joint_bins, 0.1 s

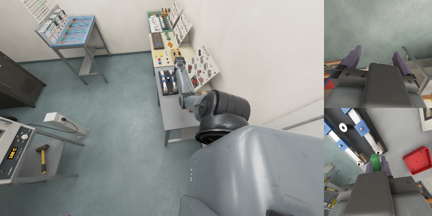R joints 11 32 68 61 11 -93 8, 202 -803 1003, 0 -3 -100, -100 2 0, 20. L joints 29 -2 14 76 -32 -106 20, 579 275 1051, 0 0 -100, 0 -100 0, 94. Torso joints 639. Base. Head -77 60. Camera 175 -65 1755, 11 -49 -87, -98 -22 0

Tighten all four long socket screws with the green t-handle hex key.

128 128 128 128 128 128 128 29 128 128 128 128 128 128 128 255 128 128 128 128 128 128
